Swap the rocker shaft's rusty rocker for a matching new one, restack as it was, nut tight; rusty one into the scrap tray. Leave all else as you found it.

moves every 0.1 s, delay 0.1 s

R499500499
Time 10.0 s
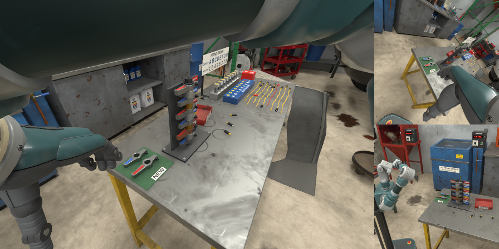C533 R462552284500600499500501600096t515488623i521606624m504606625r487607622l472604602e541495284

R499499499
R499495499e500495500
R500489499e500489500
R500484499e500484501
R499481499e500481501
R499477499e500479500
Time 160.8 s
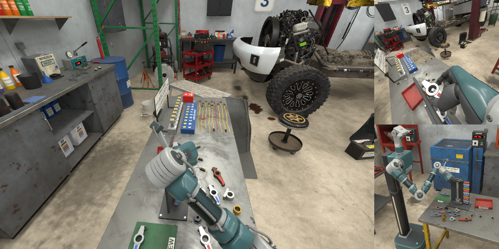C533 R490606362462568563586500551018t515523624i515567625m507545563r490542556l478542551e544625286

R500543499503500501500e513517477
R500551498503500501500e514518474
R500554498502500501500e512516475
R499555498501500501500e510513477
R500555498e507511481
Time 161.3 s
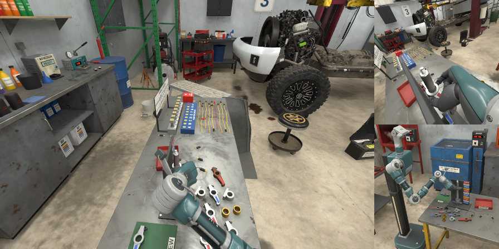C533 R490631363461564566586500551018t515523624i515567625m507545563r490542556l478542551e550634273

R500551498e504509484
R500545499e502506487
R500533499e501504492
R500521498e500502496
R500509498
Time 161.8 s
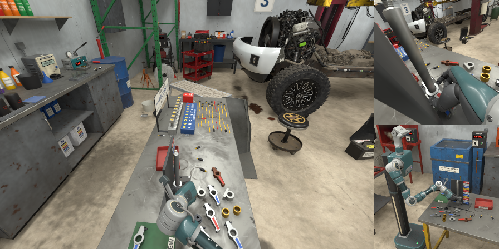C533 R490655363461564566586500551018t515523624i515567625m507545563r490542556l478542551e552637267

hold
R499499499
hold
R499500499t502520495i503481494r500501500
Rt501507499i501493499
Rt500499500i500501500r500499500
Rt500499500i500501500r500499500
Rt500498500i500502500
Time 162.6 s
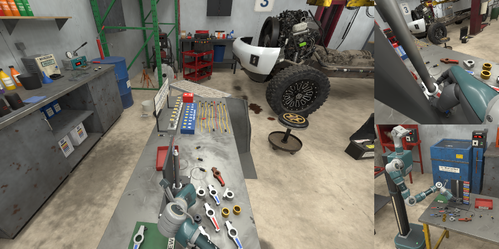C533 R490657363461564566586500551020t515522624i515569626m507545563r490542556l478542551e551637267

Rt500497500i500502500
Rt500494500i500506500m500499502r500500501l500499501
Rt500494500m500499506r500498503
Rt500494500m500498507r500499506l501498505
Rt500494500m500499507l501499504
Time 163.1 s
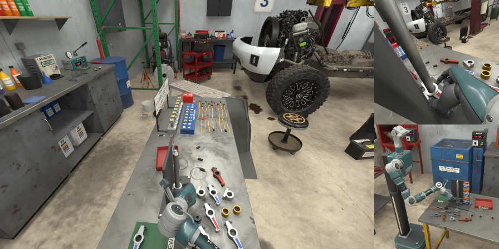C533 R490657363461564566586500551024t515520624i515575626m507544567r490540558l478541552e551637267

R499498499t500494500m500500506r500500503l501498504
R501491497t500494501r500500502l500500504
R505484495t500494501r500500502l500500504
R514485491r500500502l500500502
R522490488t500501500r500500502l501500501
